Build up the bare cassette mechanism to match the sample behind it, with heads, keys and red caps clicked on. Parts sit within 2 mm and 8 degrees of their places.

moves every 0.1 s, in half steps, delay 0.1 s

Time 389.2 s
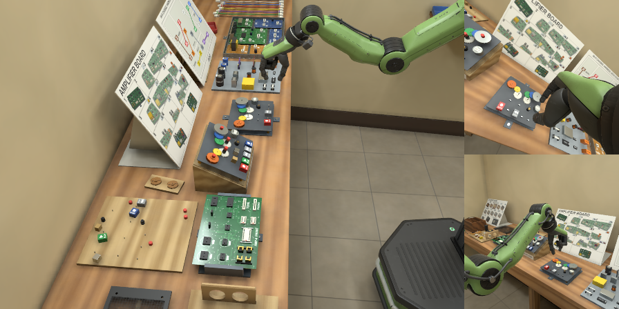C539 R529675569500600506402499522017t515525624i515569625m507543574r490540566e617661562

R533416540507506497500
R542430551509506497500
R550448561512508496500
R554472567513510495500
R552492565511514495500
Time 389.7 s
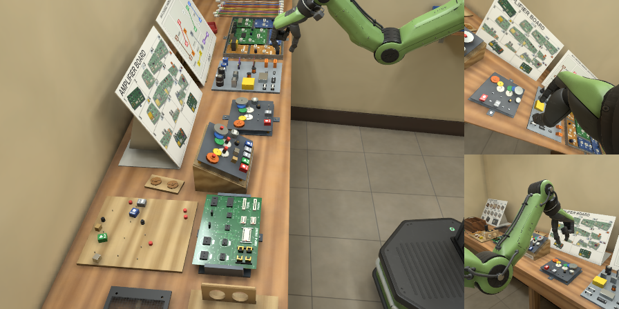C539 R540659582503599514404499528017t515524624i515569625m507543574r490540566e618658572

R543504557507516497500
R532506544504516498500
R519506525501512498500
hold
R502500501
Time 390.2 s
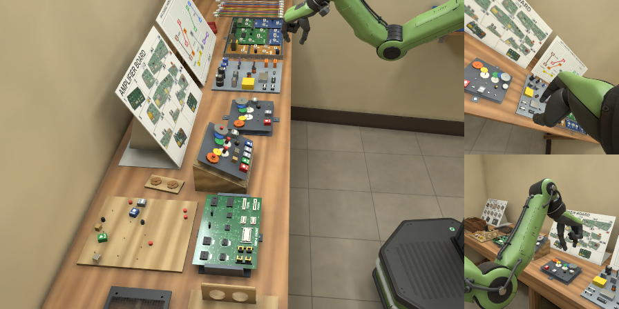C539 R547660592507598517408500539017t515524624i515569625m507543574r490540566e622659579

hold
hold
B505500505
B514500515
B524501528
R491504496 B534501541
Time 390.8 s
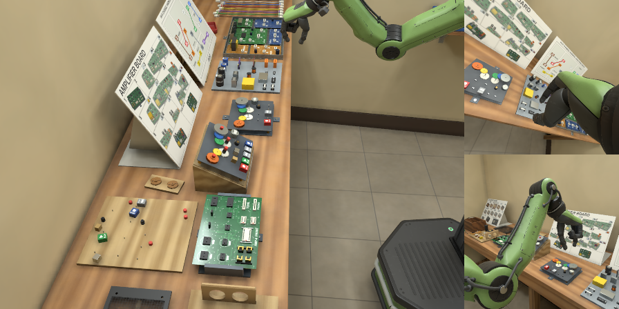C539 R543660589506598517407499537017t515524624i515569625m507543574r490540566e615659576

B543502551
B551503559
B558504568
R498502496 B564505573
R497502494500498500500 B569506577
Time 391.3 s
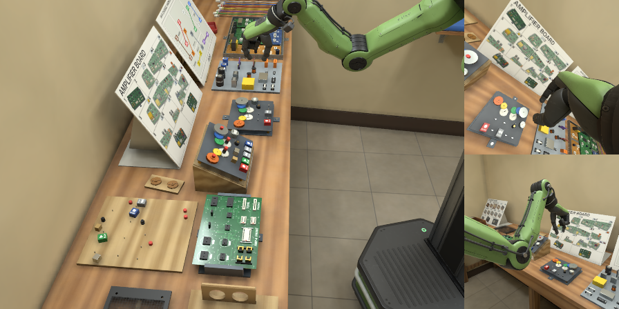C539 R505660554503598518402500518017t515524624i515569625m507543574r490540566e576659553

B571506580
B573506580
R502498499500500500500 B573506579
B572506578
B569506574
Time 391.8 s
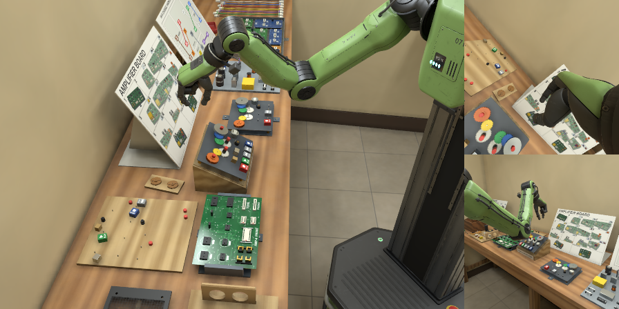C539 R466660497498598518400500492017t515524624i515569625m507543574r490540566e539659519

B564505569
B559505561
B552504554
R503496503 B544503545
B534503535
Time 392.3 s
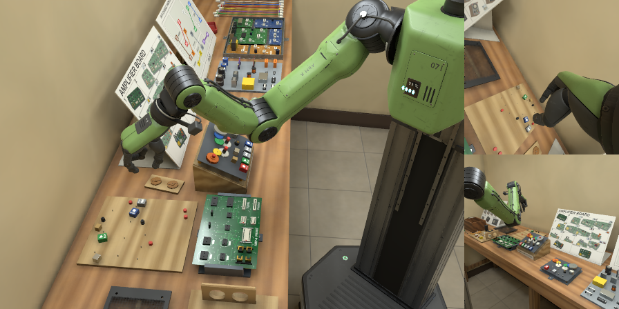C539 R442660430494598517406500466017t515524624i515569625m507543574r490540566e506659468

B525502526
B515502514
R503498506500502500500
hold
hold
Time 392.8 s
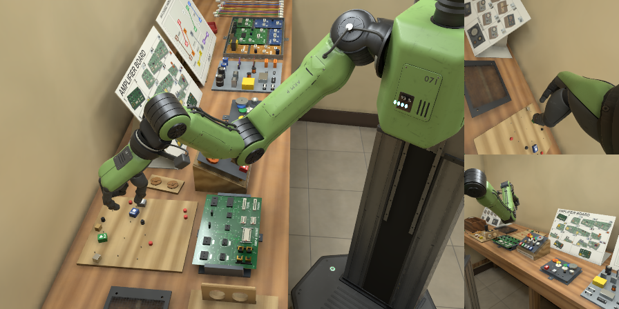C539 R438660413493598517408500461017t515524624i515569625m507543574r490540566e501659458

hold
hold
hold
hold
hold
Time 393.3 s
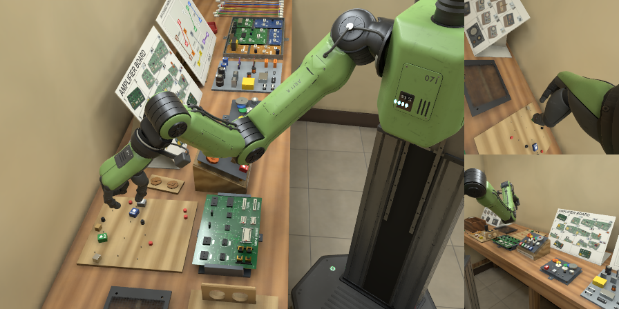C539 R439660412493598517408500461017t515524624i515569625m507543574r490540566e501659458

hold
hold
R484498511500506500500 B500500500
R464494526500514500500
R442496540500520500500
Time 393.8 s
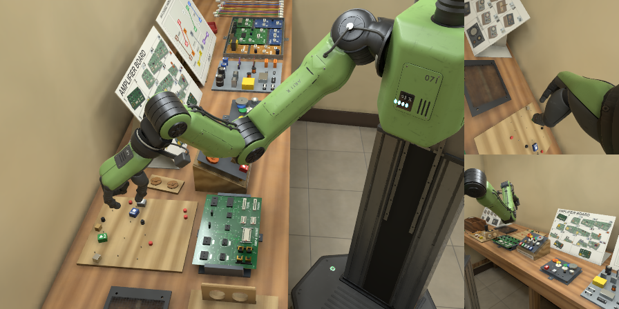C539 R437660414493598517407500463017t515524624i515569625m507543574r490540566e499658459

R429504548500522500500
R425530553500524500500
R427554552500522502500
R439582546500516502500
R451596536500512502500
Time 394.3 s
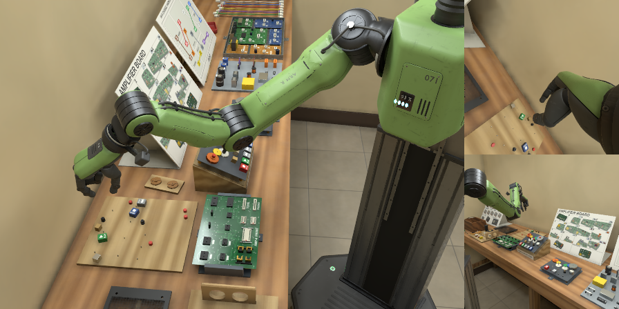C539 R420667426497598518402500481017t515524624i515569625m507543574r490540566e495654465

R464604526
R475604518
R484594513
R489578510500498500500
R493556505
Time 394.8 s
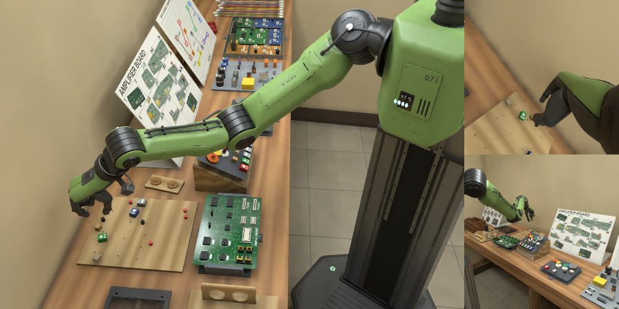C539 R412690432498598518401500485017t515524624i515569625m507543574r490540566e497657468

R496538503500498502500
R498518502500498502500
R500506502
R500500500
hold
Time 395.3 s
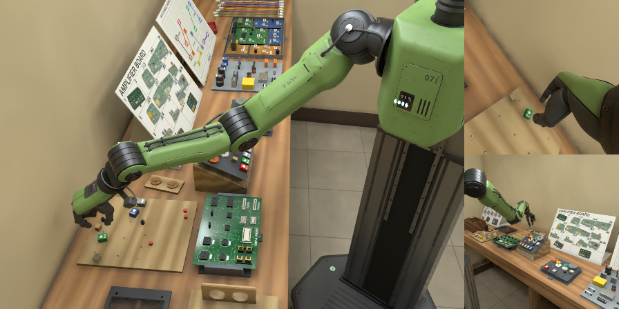C539 R411699433497598518401500483017t515524624i515569625m507543574r490540566e498659468

R500502500
R499508508
R497520517502502500500
R497536517
R499546508500498500500
R501544504500496500500
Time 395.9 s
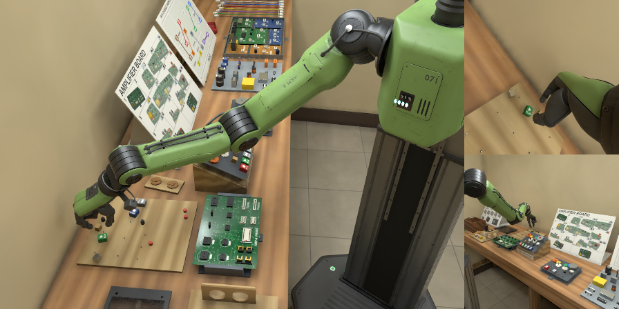C539 R410704435497598519401500484017t515524624i515569625m507543574r490540566e498659469

R500530502
R500514500
hold
R500500500
hold
R500502500
R499510496500496500500
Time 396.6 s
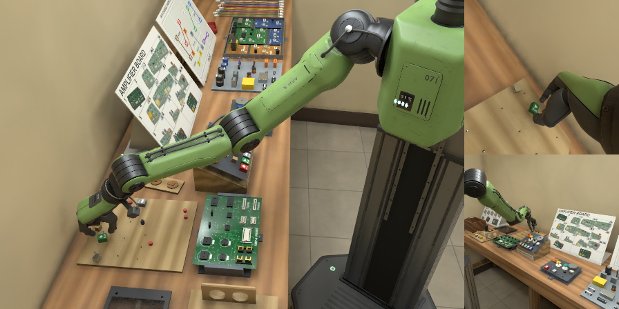C539 R410710435497598519402500482017t515524624i515569625m507543574r490540566e499660469

R499516492500494500500
R499516492500494500500
R499512496t500505500i500497500
Ri500496500
Rt500505500i500496500
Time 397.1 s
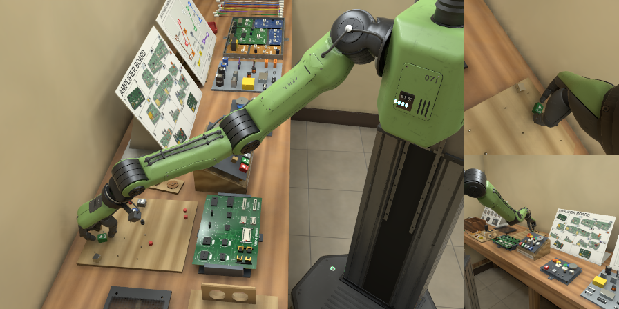C539 R410713434496598519402500479014t515527624i515568625m507543574r490540566e499660468

Rt500502500i500498500
Rt500502499i500498499m500500498r500500499
Rt500503499i500497499m500500497r500500498
Rr500500497
R500500502494512499500m500500498
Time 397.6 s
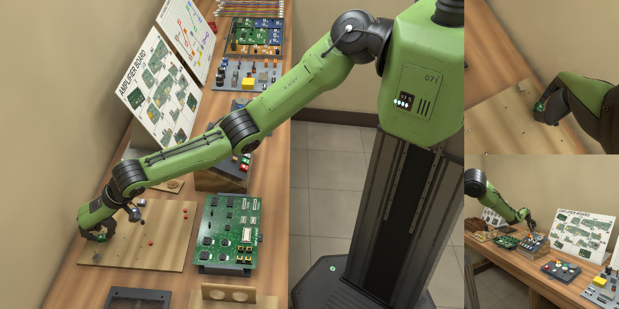C539 R410713434496598519402500479009t515530624i515564625m507543572r490540564e499660468

R501500504486524498500
R499500504480534499500
R499502504476538500500
R499502504476536500500
R501500504480530501500t500502500i500499500
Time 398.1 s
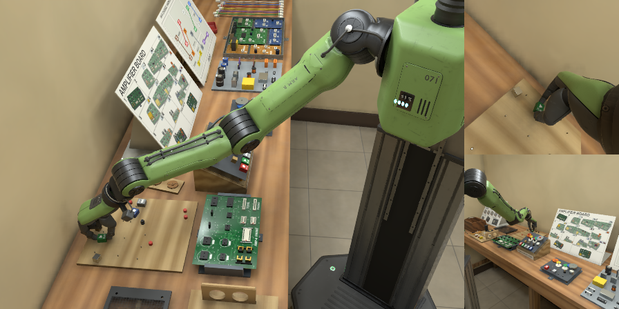C539 R410714435500600504400500504009t515530624i515564625m507544571r490540563e499660469

R501500504488518500500t500501500
Rt500499500i500501500
Rt500497500i500502500
R502500500500500500500i500503500
hold
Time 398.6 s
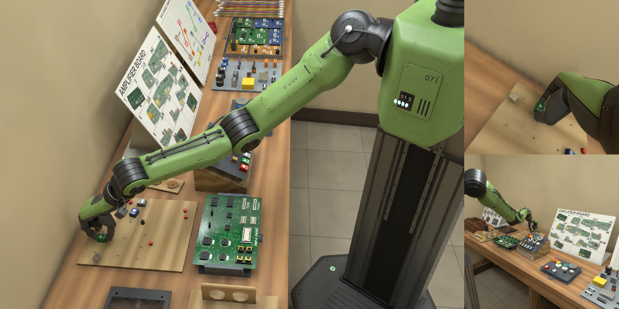C539 R410714435500600497401500515011t515528624i515566625m507544571r490540563e500661469

Rt501497500i500502500m500500502r500500502
hold
Rt500498500i500501500r500500503
Ri500501500m500500502
R500496500
R500488500504496499500
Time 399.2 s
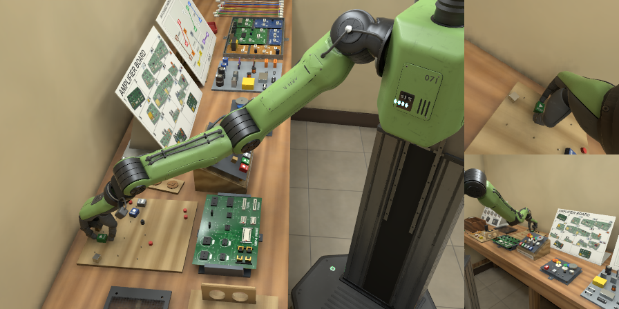C539 R410714435500600496401500515016t515525624i515569625m507543573r490540566e500661470

R500480500508492499500i500501500
R501480506506496499500t500503500i500498500m499500499r500500499
R504486512502504500500t500501500i500498500m499500500r500500501
R506492509t500502500r500500499
Rt500499500m500500501r500500501
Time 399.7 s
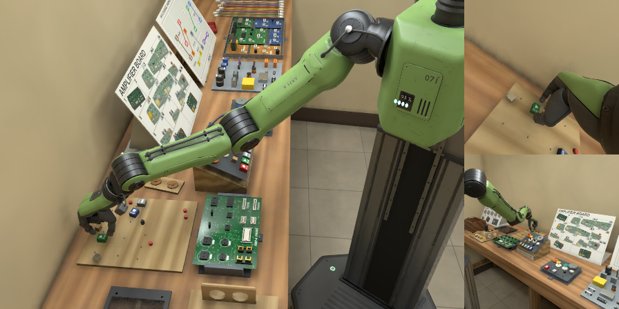C539 R410710436500600500401500514014t515526624i515568625m506543573r490540566e499661471

hold
hold
R497508494500496500500
R494514491500494500500
R494516491500494500500
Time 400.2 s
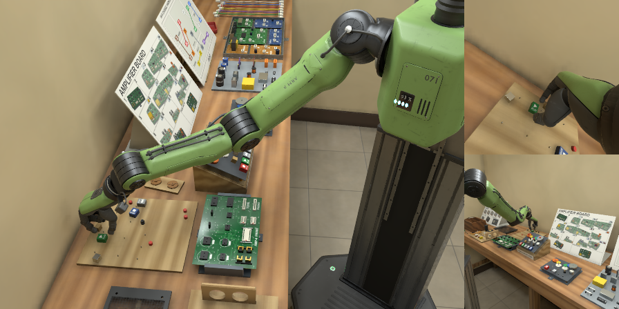C539 R410710436500600500401500513015t515526624i515568625m506543574r490540567e499661471

R497514494500496500500
R500510498
R500506500
hold
hold
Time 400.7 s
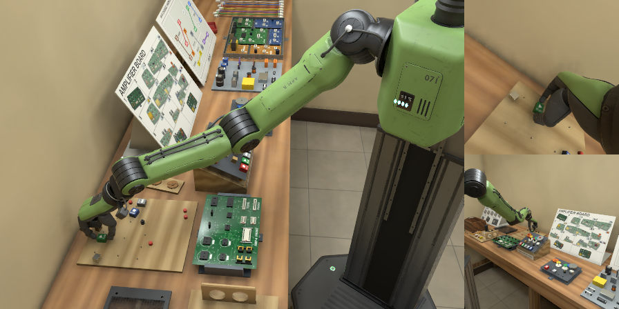C539 R410713435500600500400500510015t515526624i515568625m506543574r490540567e499660469

hold
Rt500504500i500496500
hold
Rt500504500
Rt500504500i500496500
Ri500496500
Rt500501500i500498500r500500499
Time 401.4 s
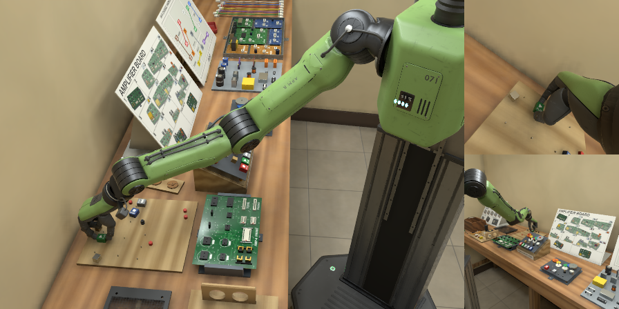C539 R410713435500600500401500510009t515530624i516564626m506543574r490540567e499660469

Rt500505498i500494498m500500498r500500498
Rt501509497i501491497m500500497r500500497
Rm500500497r500500497
Rt501510498i502491498m500500497r500500497
Rm500500497r500500497
Rm500500497r500500497
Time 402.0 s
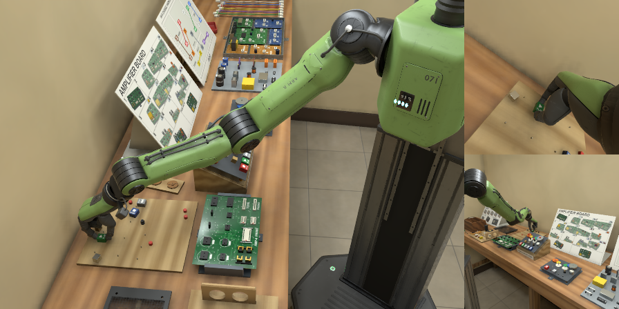C539 R410713435500600500401500510008t515530624i516563625m506543571r490540563e499660469

Ri501491497m500500497r500500497
R500498500
R500496500m500500497r500501497
R500490500
R500484500500502500500m500500497
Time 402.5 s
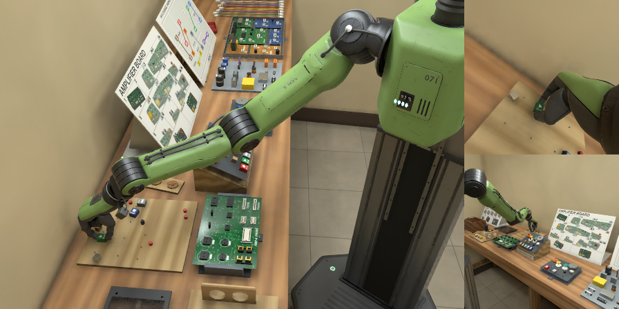C539 R410713435500600500401500510008t515530624i516563625m506544566r490541558e499660469

R502474498m500501498r500501499
R504464497500504500500
R505448495500506500500
R507430495500506500500m500501499r500501499
R511414490500506500500
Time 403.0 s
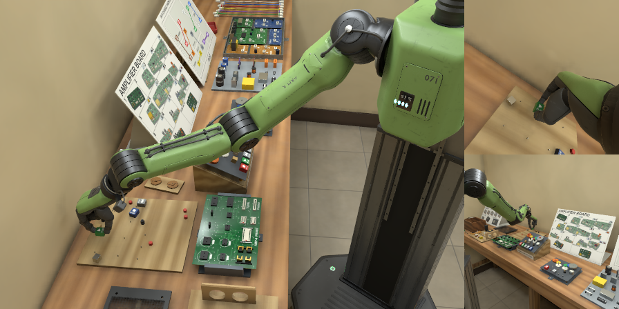C539 R410705435500600500401500513008t515530624i516563625m506544564r490542557e499660470

R515404490500506500500
R520398487
R524398484
R527400479500498500500
R532404475500494500500
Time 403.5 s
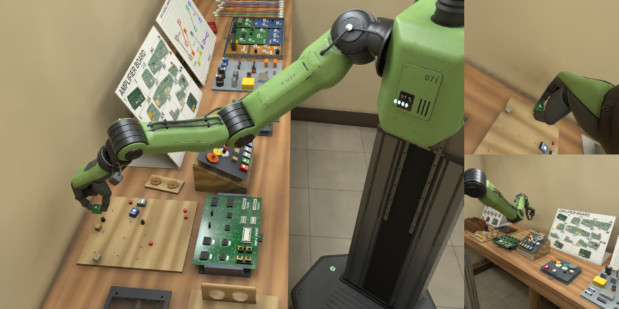C539 R415679431500600500401500517009t515530624i516563625m506545563r490543556e495655469

R543412467502488498500
R556424461502484498500
R565446453500480500500
R573474450500478500500
R567496453500478498500
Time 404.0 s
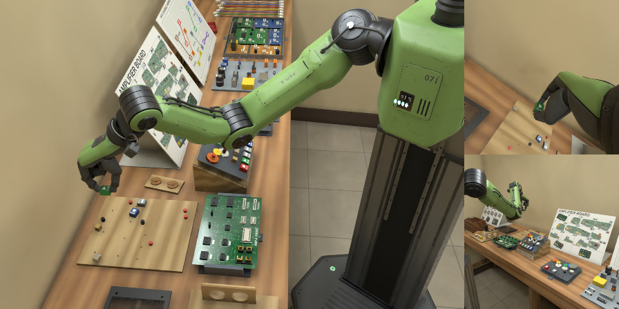C539 R427660423499600500400499506009t515530624i516563625m506545563r490543556e495654464

R556506459500480498500
R538506470500486500500
R520504485500492500500
hold
R500500498500500498500
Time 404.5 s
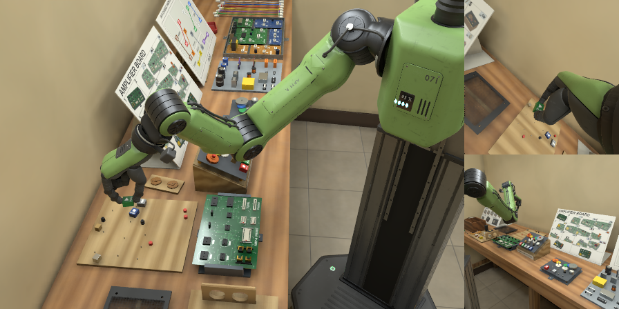C539 R439660415499600500400499491009t515530624i516563625m506545563r490543556e500659461

hold
hold
R500500500 B498500498
B492500493
B482500484
